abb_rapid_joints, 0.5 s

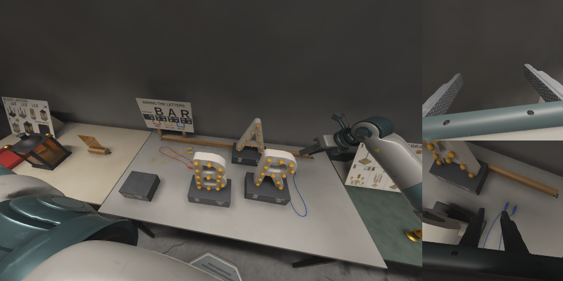R joints 54 40 -45 100 -117 87 17, 699 -228 269, 34 28 -90, 46 -88 -10, 34. L joints 18 84 65 128 -83 83 27, 374 464 838, 98 -21 -7, -21 -98 -6, 128. Torso joints 853. Base. Camera 130 32 780, 66 26 -71, 37 -93 0
T_ROB_R: MoveAbsJ [54.3,40.2,-44.9,100.0,-116.7,86.7,17.2], vmax, fine, tool0;
T_ROB_R: g_MoveTo 33.9;
T_ROB_L: MoveAbsJ [18.4,84.0,64.6,127.8,-83.5,82.6,27.4], vmax, fine, tool0;
T_ROB_L: g_MoveTo 128.0;
Set_torso [852.6];
Set_base [0.0,0.0,0.0];

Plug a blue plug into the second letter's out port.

T_ROB_R: MoveAbsJ [53.0,28.1,-52.9,72.7,-128.9,84.2,21.2], vmax, fine, tool0;
T_ROB_L: MoveAbsJ [18.4,83.8,64.7,127.9,-83.4,82.7,27.4], vmax, fine, tool0;
Set_base [0.0,0.2,0.0];
